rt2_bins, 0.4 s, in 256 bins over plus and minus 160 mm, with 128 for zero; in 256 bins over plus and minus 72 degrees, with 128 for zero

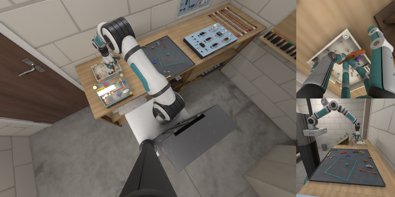R 686 126 74, -1 -5 -100, 5 100 -5, 8, tips 0 -11 147, 89 -29 145, 8 12 145, -6 9 146, -89 -29 145. Base. Camera -8 159 825, 31 -19 -93, -51 -86 0

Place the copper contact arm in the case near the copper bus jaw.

0 171 191 128 126 128 127 255 128 128 128 128 128 128 129 129 129 128 128 128 128 128 128 128 128 128
